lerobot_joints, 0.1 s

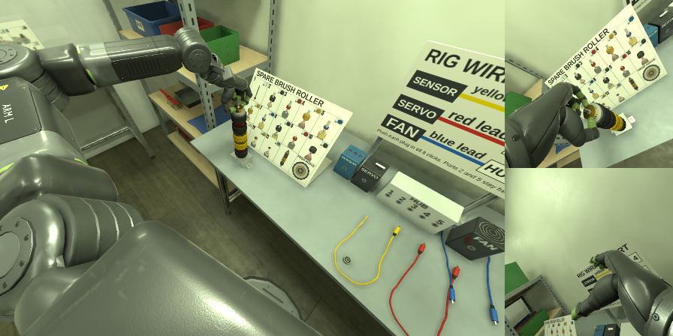R joints 153 25 145 128 112 96 85, 410 -297 438, 46 89 0, 82 -42 39, 96, tips 15 -12 123, 21 106 124, 4 106 125, -13 107 122, -28 104 102. L joints 115 73 -115 104 87 -52 17, 483 358 251, -1 0 -100, -96 28 1, 12, tips 19 -27 107, 18 -65 108, 6 -43 64, -10 -41 57, -22 -41 52. Torso joints 386. Base. Head 31 52. Camera 55 40 621, 53 32 -78, 52 -85 0
{"right_j1.pos": 152.9, "right_j2.pos": 24.8, "right_j3.pos": 144.7, "right_j4.pos": 128.4, "right_j5.pos": 111.9, "right_j6.pos": 95.9, "right_j7.pos": 85.1, "right_grip.pos": 100, "right_thumb_x.pos": 15.0, "right_thumb_y.pos": -12.0, "right_thumb_z.pos": 123.1, "right_index_x.pos": 21.1, "right_index_y.pos": 105.6, "right_index_z.pos": 124.2, "right_middle_x.pos": 4.0, "right_middle_y.pos": 106.2, "right_middle_z.pos": 125.3, "right_ring_x.pos": -12.5, "right_ring_y.pos": 106.7, "right_ring_z.pos": 121.6, "right_little_x.pos": -28.1, "right_little_y.pos": 104.4, "right_little_z.pos": 102.2, "left_j1.pos": 115.0, "left_j2.pos": 73.2, "left_j3.pos": -114.6, "left_j4.pos": 104.3, "left_j5.pos": 86.5, "left_j6.pos": -52.3, "left_j7.pos": 17.1, "left_grip.pos": 13, "left_thumb_x.pos": 18.6, "left_thumb_y.pos": -27.2, "left_thumb_z.pos": 107.0, "left_index_x.pos": 18.0, "left_index_y.pos": -65.0, "left_index_z.pos": 108.3, "left_middle_x.pos": 6.1, "left_middle_y.pos": -43.5, "left_middle_z.pos": 64.1, "left_ring_x.pos": -9.9, "left_ring_y.pos": -41.3, "left_ring_z.pos": 57.4, "left_little_x.pos": -21.7, "left_little_y.pos": -41.2, "left_little_z.pos": 52.0, "t1.pos": 385.7, "forward.pos": 0.0, "left.pos": 0.0, "turn_left.pos": 0.0, "pan.pos": 31.4, "tilt.pos": 51.7}

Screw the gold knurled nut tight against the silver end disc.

{"right_j1.pos": 152.9, "right_j2.pos": 24.7, "right_j3.pos": 144.7, "right_j4.pos": 128.4, "right_j5.pos": 111.9, "right_j6.pos": 95.9, "right_j7.pos": 85.1, "right_grip.pos": 100, "right_thumb_x.pos": 14.9, "right_thumb_y.pos": -11.9, "right_thumb_z.pos": 123.1, "right_index_x.pos": 21.1, "right_index_y.pos": 105.6, "right_index_z.pos": 124.3, "right_middle_x.pos": 3.9, "right_middle_y.pos": 106.2, "right_middle_z.pos": 125.3, "right_ring_x.pos": -12.6, "right_ring_y.pos": 106.7, "right_ring_z.pos": 121.6, "right_little_x.pos": -28.1, "right_little_y.pos": 104.3, "right_little_z.pos": 102.2, "left_j1.pos": 110.5, "left_j2.pos": 72.3, "left_j3.pos": -110.6, "left_j4.pos": 95.9, "left_j5.pos": 107.0, "left_j6.pos": -52.9, "left_j7.pos": -18.4, "left_grip.pos": 0, "left_thumb_x.pos": 19.9, "left_thumb_y.pos": -51.6, "left_thumb_z.pos": 94.0, "left_index_x.pos": 22.5, "left_index_y.pos": -40.8, "left_index_z.pos": 92.8, "left_middle_x.pos": 6.1, "left_middle_y.pos": -44.0, "left_middle_z.pos": 63.0, "left_ring_x.pos": -10.0, "left_ring_y.pos": -41.4, "left_ring_z.pos": 57.2, "left_little_x.pos": -21.5, "left_little_y.pos": -41.4, "left_little_z.pos": 51.5, "t1.pos": 385.7, "forward.pos": -0.1, "left.pos": 0.1, "turn_left.pos": 0.0, "pan.pos": 31.6, "tilt.pos": 51.6}
